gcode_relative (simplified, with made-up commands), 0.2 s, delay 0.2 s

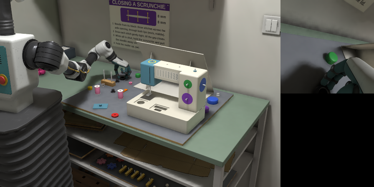R 688 -208 833, 0 0 -100, 55 -84 0, 29, tips 15 24 124, 24 68 126, 7 68 126, -9 40 64, -21 39 57. Base. Camera -993 -963 1570, 85 32 -42, 35 -94 -2

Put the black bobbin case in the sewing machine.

G91 G1 X0.1 Y0.0 Z10.1 A0.0 B0.0 C0.0 S13.4
M100 (ring) -0.9 -0.1 -1.5
